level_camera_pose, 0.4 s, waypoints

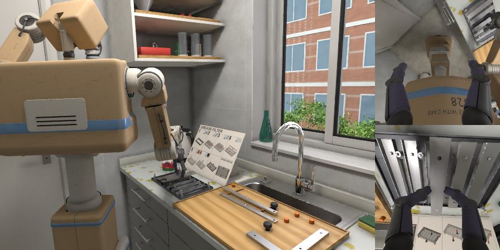R -58 491 1286, 9 100 4, -55 2 83, 23, tips 0 -20 145, 0 20 146. L -428 48 1180, 0 100 0, 100 0 0, 126, tips 0 75 146, 0 -74 147. Base. Camera 552, -1 17 99, 100 4 0
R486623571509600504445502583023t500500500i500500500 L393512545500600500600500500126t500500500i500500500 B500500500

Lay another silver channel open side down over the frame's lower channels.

R484626573509600505445501583009t500521491i500467484
